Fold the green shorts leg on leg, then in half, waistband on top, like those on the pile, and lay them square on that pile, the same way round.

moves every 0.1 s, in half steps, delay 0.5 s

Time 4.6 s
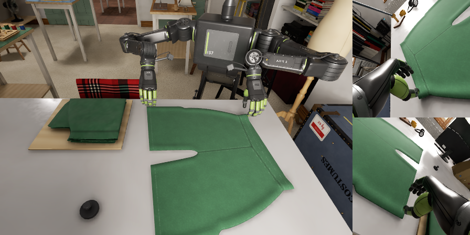C541 R476638435500600500510500400045t515517624i521577625m504577625r488578622l473580609e438604525 L584638421500600500486500599045t515483624i521423625m504423625r488422622l473420609e655587429

hold
hold
hold
hold
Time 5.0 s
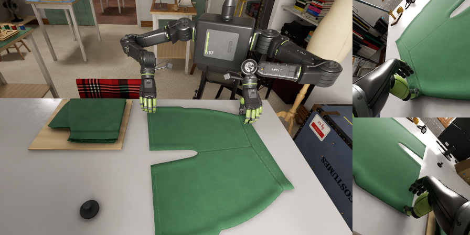C541 R476648437500600500510500400045t515517624i521577625m504577625r488578622l473580609e438607528 L583647421500600500486500599045t515483624i521423625m504423625r488422622l473420609e653593428

hold
R502496502 L502496502
hold
R502496502
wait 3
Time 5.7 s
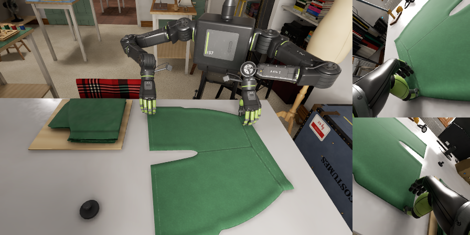C541 R476649437500600500510500400045t515517624i521577625m504577625r488578622l473580609e438607528 L583648421500600500486500599045t515483624i521423625m504423625r488422622l473420609e653593428

R500500500 L500500502
R500502500 L500502502
R502504502 L500504502
R502504502 L502504502
R502504502 L502504502
R500504502
R500504500 L500504500
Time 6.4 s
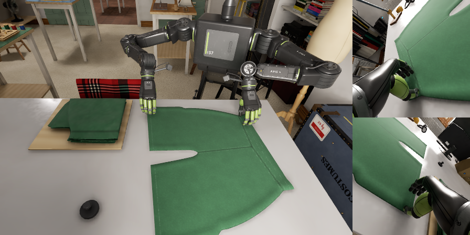C541 R475649437500600500510500400045t515517624i521577625m504577625r488578622l473580609e438607528 L583648421500600500486500599045t515483624i521423625m504423625r488422622l473420609e653593428

R500504500
R502504502 L502502502
R502504502
R502506502502500500500
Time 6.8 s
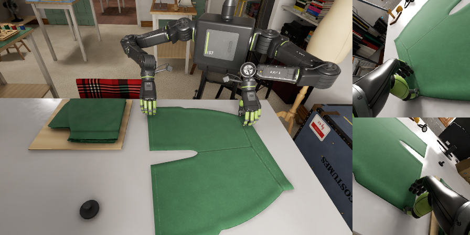C541 R476650437500600500510500400045t515517624i521577625m504577625r488578622l473580609e438608529 L583649421500600500486500599045t515483624i521423625m504423625r488422622l473420609e653594428

L500504502
hold
hold
Rt500505500i500495500m500495500r500495500l500496500 Lt500495500i500505500m500504500r500505500l500504500
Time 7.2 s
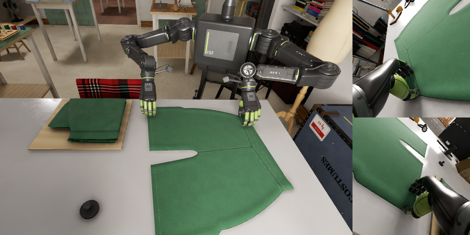C541 R476651437500600500510500400045t515517624i521577625m504577625r488578622l473580609e438608529 L583649421500600500486500599045t515483624i521423625m504423625r488422622l473420609e653594428

hold
Rr500495500l500496500 Lm500504500r500505500l500504500
Rt500504500i500495500m500495500r500495500l500496500 Lt500496500i500505500m500504500r500505500l500504500
Rt500504500i500495500r500495500l500496500 Lt500496500i500505500m500504500r500505500l500504500
Ri500495500m500495500r500495500l500496500 Li500505500m500504500r500505500l500504500
Rt500504500i500495500m500495500r500495500l500495500 L502504502t500496500i500506500m500504500r500505500l500505500
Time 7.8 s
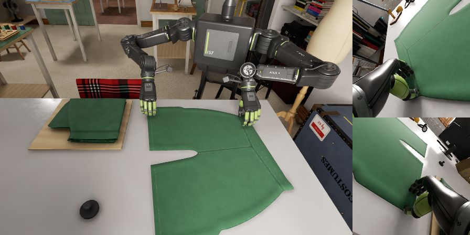C541 R476651437500600500510500400040t515519624i521574625m504574625r488574622l473577609e438608528 L583650421500600499486501599041t515481624i521425625m504425625r488426622l473423609e653594428

R500504502t500504500i500495500m500495500r500495500l500495500 Lt500496500i500506500m500504500r500505500l500505500
Rt500504500i500494500m500495500r500495500l500495500 Lt500495500i500506500m500505500r500505500l500505500
R500506502t500505500i500494500m500495500r500494500l500495500 Lt500495500i500507499m500504500r500505500l500505500
Rt500505500i500494500m500495500r500495500l500494500 L502502502t500495500i500507499m500505500r500505500l500505500
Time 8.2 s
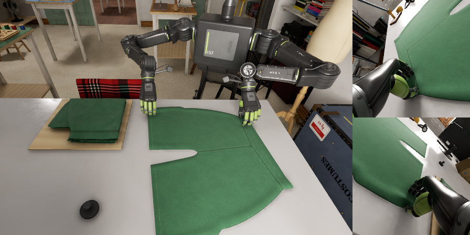C541 R476651437500600500510500400032t515523624i521570625m504570625r488568622l472572609e438608528 L583649421500600499486501599034t515478624i521429626m504429625r488432622l472428609e653594428

Rt500505500i500493500m500495500r500494500l500494500 Lt500494499i500507499m500505500r500505500l500506500
Rt500505500i500493500m500495500r500494500l500494500 L502504502t500494500i500506500m500505500r500505500l500506500
Rt500505500i500492499m500494500r500494500l500494500 Lt500494500i500505500m500505500r500506500l500506500
Rt499505500i500492499m500494500r500494500l500494500 Li500505500m500505500r500506500l500506500
